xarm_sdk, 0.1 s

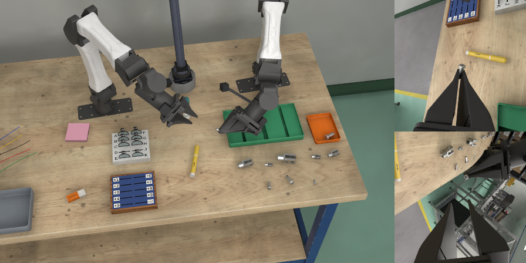R 341 -23 210, 44 69 -58, -25 71 66, 24. L 367 64 159, 33 -72 -61, -83 9 -55, 5. Camera 1292 -172 1394, -60 10 -79, 20 98 -2
right.set_servo_cartesian([341.0, -23.4, 210.1, 131.5, 29.0, 170.6])
right.set_gripper_position(277)
left.set_servo_cartesian([366.6, 64.3, 159.4, -138.2, -34.5, -122.9])
left.set_gripper_position(53)

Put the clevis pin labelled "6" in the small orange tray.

right.set_servo_cartesian([333.4, -36.7, 223.6, 130.8, 29.5, 170.1])
right.set_gripper_position(693)
left.set_servo_cartesian([363.6, 110.3, 161.4, -138.1, -30.0, -117.6])
left.set_gripper_position(0)
